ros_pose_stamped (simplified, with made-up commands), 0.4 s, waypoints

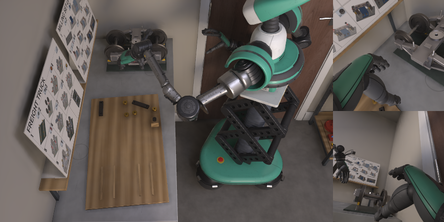R 363 -97 91, 70 70 -15, 29 -9 95, 96, tips 15 -12 123, 21 106 124, 4 106 125, -13 107 122, -28 104 102. L 575 300 159, -3 -22 -98, -99 -14 6, 80, tips 15 1 124, 21 -94 126, 4 -94 126, -13 -95 121, -27 -93 108. Base. Camera -150 1215 1299, 31 -52 -79, -87 -50 -1
right_pose: {position: {x: 0.3631, y: -0.0969, z: 0.0906}, orientation: {x: 0.383, y: 0.653, z: 0.631, w: 0.169}}
right_gripper: {position: 0.0960}
right_thumb: {thumb_x: 0.0149, thumb_y: -0.0121, thumb_z: 0.1230}
right_index: {index_x: 0.0211, index_y: 0.1057, index_z: 0.1242}
right_middle: {middle_x: 0.0040, middle_y: 0.1064, middle_z: 0.1253}
right_ring: {ring_x: -0.0125, ring_y: 0.1067, ring_z: 0.1216}
right_little: {little_x: -0.0281, little_y: 0.1044, little_z: 0.1022}
left_pose: {position: {x: 0.5747, y: 0.2999, z: 0.1587}, orientation: {x: 0.752, y: -0.650, z: 0.059, w: 0.094}}
left_gripper: {position: 0.0805}
left_thumb: {thumb_x: 0.0146, thumb_y: 0.0013, thumb_z: 0.1245}
left_index: {index_x: 0.0205, index_y: -0.0943, index_z: 0.1257}
left_middle: {middle_x: 0.0036, middle_y: -0.0942, middle_z: 0.1256}
left_ring: {ring_x: -0.0127, ring_y: -0.0947, ring_z: 0.1213}
left_little: {little_x: -0.0270, little_y: -0.0930, little_z: 0.1077}
base: {forward: 0.0000, left: 0.0000, turn_left: 0.000}

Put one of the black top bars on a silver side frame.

right_pose: {position: {x: 0.3629, y: -0.0972, z: 0.0905}, orientation: {x: 0.383, y: 0.653, z: 0.631, w: 0.169}}
right_thumb: {thumb_x: 0.0149, thumb_y: -0.0120, thumb_z: 0.1231}
right_index: {index_x: 0.0211, index_y: 0.1056, index_z: 0.1243}
right_middle: {middle_x: 0.0039, middle_y: 0.1063, middle_z: 0.1253}
right_ring: {ring_x: -0.0126, ring_y: 0.1067, ring_z: 0.1216}
right_little: {little_x: -0.0281, little_y: 0.1043, little_z: 0.1022}
left_pose: {position: {x: 0.4812, y: 0.3971, z: 0.0692}, orientation: {x: 0.744, y: -0.655, z: 0.098, w: 0.087}}
left_gripper: {position: 0.0810}
left_thumb: {thumb_x: 0.0146, thumb_y: 0.0012, thumb_z: 0.1245}
left_index: {index_x: 0.0205, index_y: -0.0942, index_z: 0.1257}
left_middle: {middle_x: 0.0036, middle_y: -0.0940, middle_z: 0.1256}
left_little: {little_x: -0.0282, little_y: -0.0953, little_z: 0.1064}
base: {forward: -0.0001, left: -0.0001, turn_left: 0.000}
